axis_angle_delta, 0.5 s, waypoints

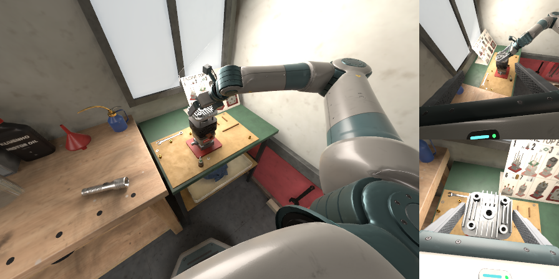R 645 -230 263, 65 11 -76, 17 -99 0, 118. L 488 202 650, 47 -71 -53, -84 -55 -1, 128. Base. Head -24 47. Camera 128 -33 644, 62 -28 -73, -41 -91 0

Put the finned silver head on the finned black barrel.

right position: -0.1 0.0 -1.3; rotation: 0.39 -0.85 0.36 0.2; gripper: 10.0
left position: 0.0 0.0 0.0; rotation: 0.14 -0.99 0.01 0.1
base: 0.0 0.0 0.0
